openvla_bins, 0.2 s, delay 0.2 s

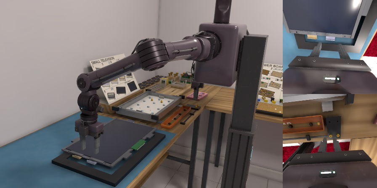R 370 24 1825, -4 95 30, 47 -25 85, 20. L -212 225 1099, -4 95 30, 88 17 -44, 56. Base. Camera 604, 3 -96 -29

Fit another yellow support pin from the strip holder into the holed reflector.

127 144 133 128 128 128 47 127 128 128 128 128 128 130 128 128 128
